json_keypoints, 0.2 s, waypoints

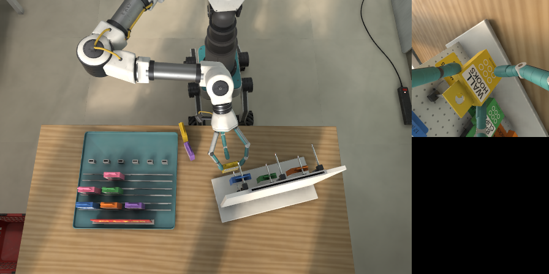R 670 -63 120, 63 9 -77, -50 80 -32, 54, tips 0 -36 199, 24 14 198, -31 19 199. Base. Camera 890 -165 1139, -30 3 -95, 10 100 0
{"arm": {"points": [594.1, -72.9, 212.4, 688.6, -92.4, 131.9, 651.4, -32.7, 108.1], "thumb": [0.0, -36.4, 198.9], "index": [24.1, 13.9, 198.1], "middle": [-30.8, 19.4, 199.5]}, "base": [0.0, 0.0, 0.000]}

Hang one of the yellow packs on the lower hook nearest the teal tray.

{"arm": {"points": [614.0, -70.6, 211.9, 705.4, -83.5, 129.6, 675.3, -35.4, 110.4], "thumb": [0.0, -30.1, 198.0], "index": [23.3, 13.3, 197.8], "middle": [-24.5, 9.9, 197.5]}, "base": [0.1, -0.1, 0.000]}
